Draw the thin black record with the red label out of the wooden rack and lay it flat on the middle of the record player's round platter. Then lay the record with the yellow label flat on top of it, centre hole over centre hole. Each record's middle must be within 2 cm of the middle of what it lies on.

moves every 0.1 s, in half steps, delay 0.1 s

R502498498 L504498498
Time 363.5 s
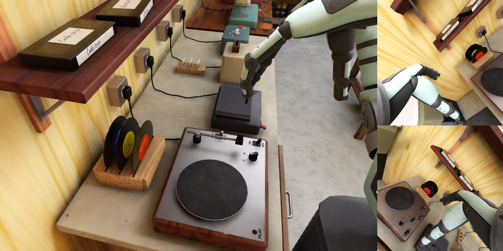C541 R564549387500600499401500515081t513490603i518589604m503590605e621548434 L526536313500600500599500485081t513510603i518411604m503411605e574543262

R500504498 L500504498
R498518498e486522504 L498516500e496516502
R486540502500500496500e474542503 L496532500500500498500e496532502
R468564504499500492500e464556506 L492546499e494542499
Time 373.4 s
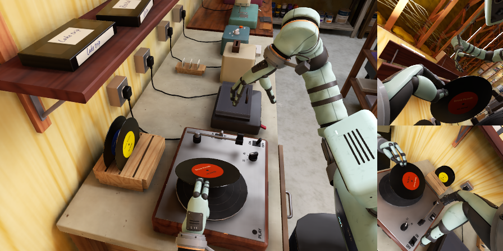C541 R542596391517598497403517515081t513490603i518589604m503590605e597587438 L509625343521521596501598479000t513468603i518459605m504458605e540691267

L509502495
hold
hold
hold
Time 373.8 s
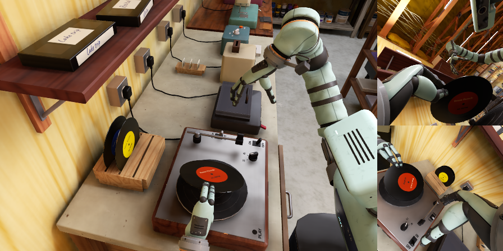C541 R542597391517598497403517515081t513490603i518589604m503590605e597587438 L511626342522521595496598480000t513468603i518459605m504458605e540691267

hold
L502498500
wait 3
L504504502496500498500
L506512503490502497500
L506520497486502500500
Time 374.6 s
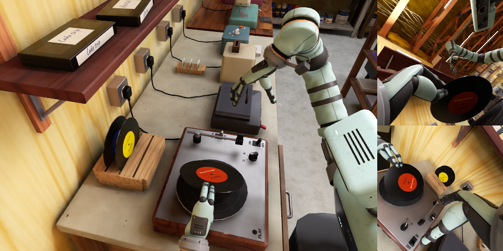C541 R542597391517598497403517515081t513490603i518589604m503590605e597587438 L511627342522523595496597477000t513468603i518459605m504458605e540691265

L503528490482500502500
L501530488482500504500
L501528488482502504500
L501526490482502504500
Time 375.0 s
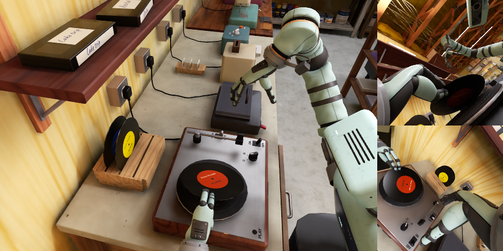C541 R542596391517598497403517515081t513490603i518589604m503590605e597587439 L511634340522535591495594465000t513468604i518459605m504458605e540690260

L501524494484500504500
L501520494486500504500i498517491
L502516496488500503500
L502508498
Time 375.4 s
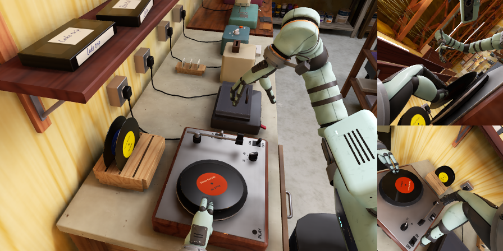C541 R542596391517598497403517515081t513490603i518589604m503590605e597587439 L511640339521545587492589456000t513470604i518460605m504458605e540688256

hold
hold
L504490500492500501500t503478491i499512494m500506497
L508482501484500504500t501492498i500504498m500502499
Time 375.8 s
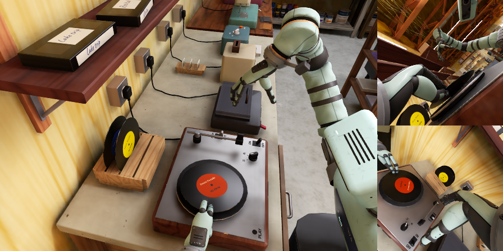C541 R542597391517598497403518515081t513490603i518589604m503590605e597587438 L511641339521547586492588454000t513470604i517460605m504458605e540687255

L508482503477502507500t500501500i501500500m500499500
L504488502471502510500i501499500m500498500
L502494504465500510500t500501499i500498500m500498500
L503498506463500511500t500501499i500497500m500497500
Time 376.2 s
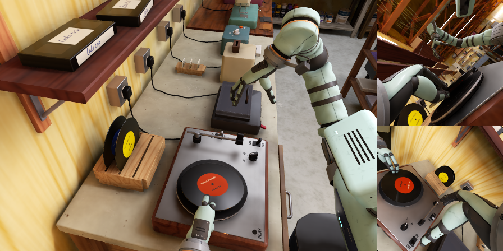C541 R542597391517598497403517515081t513490603i518589604m503590605e597587438 L512639339519563575487578439003t513474605i518459605m504457604e534675252

L505498505463500511500t500503499i500492500m500492500
L504500503465500510500t500508500i500483500m500488501
L504500502471500508500t500515499i500479499m500485500
L502498498479500507500t500513500i500483500m500486501
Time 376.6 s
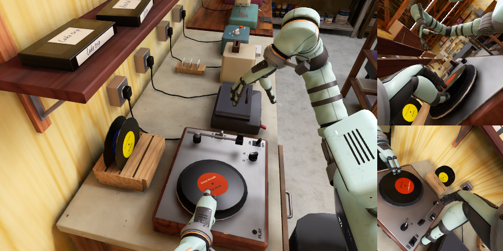C541 R542596391517598497403517515081t513490603i518589604m503590605e597587438 L512641340514582556481557420019t513479604i518447605m504448605e530662250

L501498488486500504500t500507500i500491500m500490500
L498494480494498501500t500501501i500498501
L488478485501492494500t500498500
L479464496505486487500
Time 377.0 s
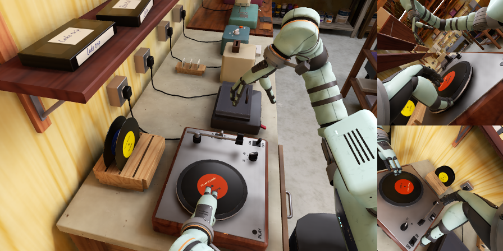C541 R542597391517598497403518515081t513490603i518589604m503590605e597587438 L511640337512587549482550415040t513488605i518435605m504436605e530658249

L469462508506478483500t500498500
L459466513508474479500
L454472518507472477500
L450480520507472477500
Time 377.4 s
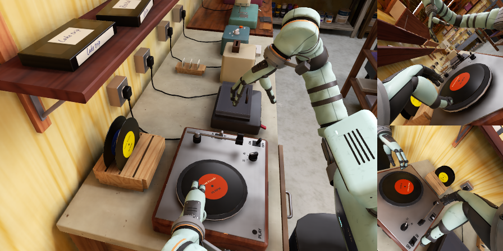C541 R542596391517598497403517515081t513490603i518589604m503590605e597587439 L503633339516582555504555417038t513486605i518436605m504436605e529654251

L448484520507472477500
L448486518507470477500
L448486518507470477500
L448484518507470477500
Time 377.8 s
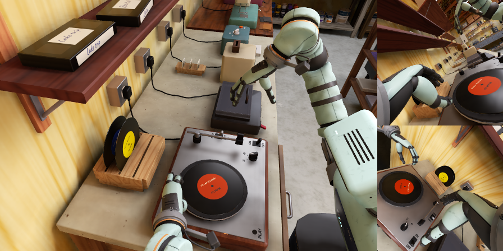C541 R542597391517598497403517515081t513490603i518589604m503590605e597587438 L491629344518576562532556423038t513486605i518436605m504436605e527652254

L450486518507470477500
L450486520509472477500
L450486520509472477500
L450486518507470477500
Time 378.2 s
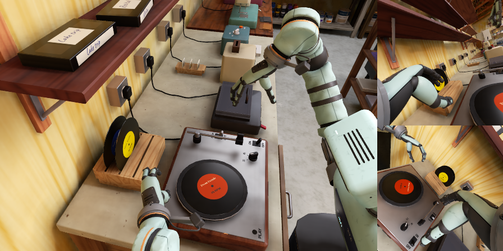C541 R542596391517598497403517515081t513490603i518589604m503590605e597587439 L479627348518569570557551436038t513486605i518436605m504436605e526648258

L452488516507470477500
L454488518507470477500
L454488520507472477500
L452490522507472477500
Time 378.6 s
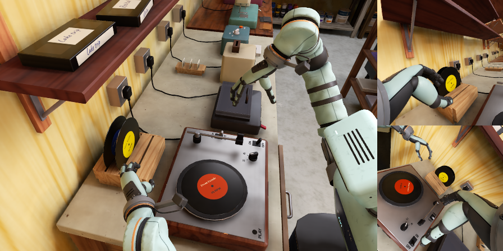C541 R542596391517598497403517515081t513490603i518589604m503590605e597587438 L468624352514562577578542453038t513486605i518436605m504436605e525644264

L453494524507470477500
L455496526507470477500
L455498530507470475500
L456500534505470477500
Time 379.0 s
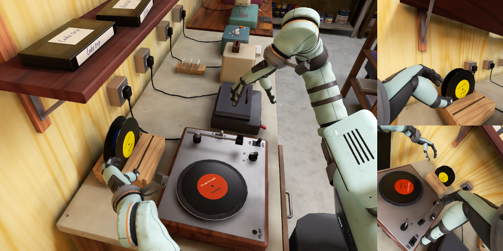C541 R542597391517598497403517515081t513490603i518589604m503590605e597587438 L456623358508556583592528473038t513486605i518436605m504436605e524638273

L458504537506472479500
L462508539506476481500
L474510533504480485500
L485508524503486490500
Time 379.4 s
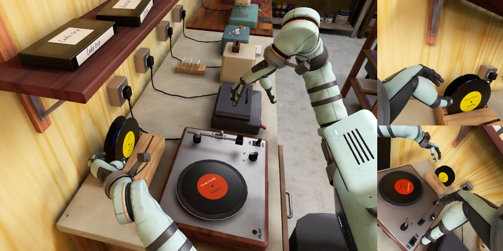C541 R542597391517598497403517515081t513490603i518589604m503590605e597587438 L446625366501551586599513492038t513486605i518436605m504436605e526632287

L495502511
hold
hold
hold
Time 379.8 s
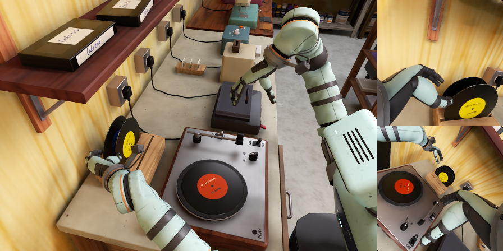C541 R542597391517598497403517515081t513490603i518589604m503590605e597587439 L444626369499551586599510496038t513486605i518436605m504436605e527631290

hold
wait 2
L508496497
hold
hold
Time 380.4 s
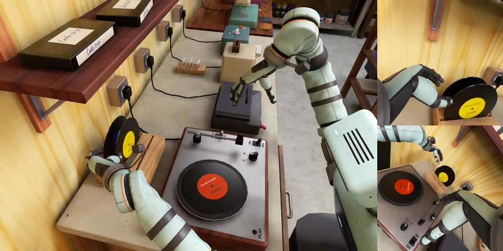C541 R542597391517598497403517515081t513490603i518589604m503590605e597587439 L445625369499551586599510496038t513486605i518436605m504436605e526631290

L505498495
hold
L506500501t500495500i500505500m500504501
L509504509
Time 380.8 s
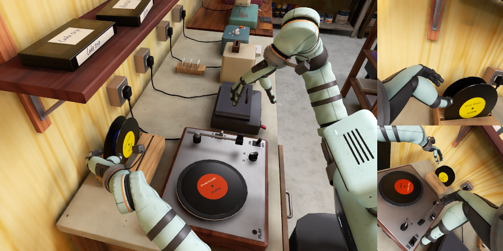C541 R542597391517598497403517515081t513490603i518589604m503590605e597587439 L445626369499551586599510496036t513485605i518437605m504436605e526632290

L510508515500500498500t500495500i500506500m500505500
L510510519t500495500i500506500m500506500
L511512521t500495500i500506500m500506500
L513512521t499495500i500506500m500505500
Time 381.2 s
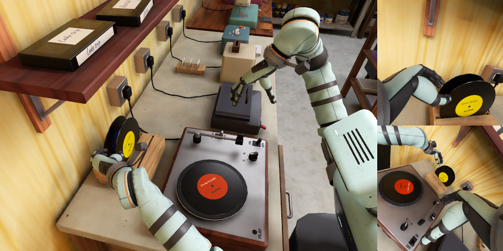C541 R542597391517598497403517515081t513490603i518589604m503590605e597587438 L446629374499551586600509496023t513479605i518444606m504443606e527632293

L510510519500500498500t499495500i500506500m500506500
L510508515t500495500i500506500m500506500
L511506511t500495500i500506500m500506500
L509504505t500495500i500506500m500506500
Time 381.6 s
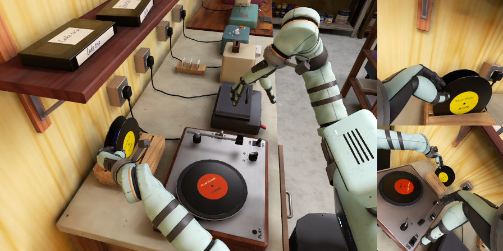C541 R542597391517598497403517515081t513490603i518589604m503590605e597587438 L447631378500551586600508496010t513473605i518451606m504450606e528633296

Lt500494500i500506500m500506500
L506498497t500494500i500506500m500506500
Lt500494499m500505499
Lt500494498i499505498m500502498
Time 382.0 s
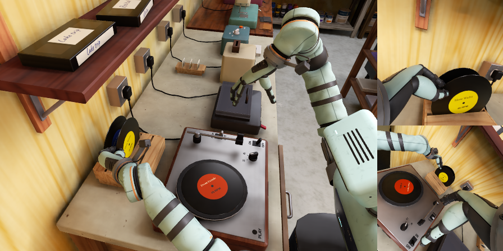C541 R542597391517598497403517515081t513490603i518589604m503590605e597587439 L447632378500551586600508496000t513469605i518457606m504456606e528633297

Lt502483493i499511495m500505497
Lt503473487i498517492m500508496
Lt504469484i498518491m500508495
Lt504470484i497517491
